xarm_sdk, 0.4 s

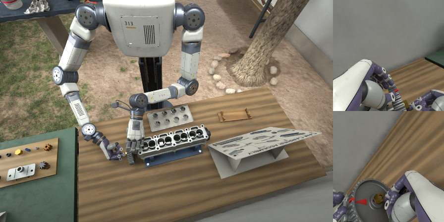R 559 -94 79, -1 99 -13, 87 -5 -49, 0, tips 21 44 80, 17 48 125, 6 44 75, -10 40 66, -23 38 59. L 554 -63 173, 45 -28 -85, -89 -21 -40, 12, tips 15 -34 124, 21 -61 126, 4 -61 125, -12 -62 122, -28 -64 109. Base. Camera 795 109 950, -49 1 -87, 0 100 1
right.set_servo_cartesian([559.0, -93.9, 78.7, -104.5, -59.9, 13.5])
right.set_gripper_position(0)
right.move_thumb(21.1, 44.2, 80.2)
right.move_index(17.1, 48.1, 124.6)
right.move_middle(6.0, 43.8, 74.6)
right.move_ring(-10.0, 39.8, 66.3)
right.move_little(-22.5, 38.4, 59.3)
left.set_servo_cartesian([553.9, -63.2, 173.5, -154.7, -20.2, -86.1])
left.set_gripper_position(108)
left.move_thumb(15.2, -33.6, 123.9)
left.move_index(20.9, -60.7, 125.6)
left.move_middle(4.1, -60.9, 125.5)
left.move_ring(-12.4, -61.5, 121.8)
left.move_little(-27.9, -63.7, 109.2)
base.move(0.0, 0.0, 0.0)

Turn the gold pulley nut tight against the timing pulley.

right.set_servo_cartesian([549.6, -95.9, 94.5, -104.4, -59.8, 13.4])
right.move_thumb(21.4, 44.4, 80.3)
right.move_index(16.8, 48.2, 124.2)
right.move_middle(5.9, 43.5, 74.6)
right.move_ring(-10.1, 39.7, 66.2)
right.move_little(-22.5, 38.4, 59.2)
left.set_servo_cartesian([555.7, -61.6, 165.1, -155.0, -19.7, -85.9])
left.set_gripper_position(189)
left.move_thumb(10.0, -24.5, 126.0)
left.move_index(20.9, -61.1, 125.6)
left.move_ring(-12.4, -61.5, 121.1)
left.move_little(-27.8, -63.6, 109.2)
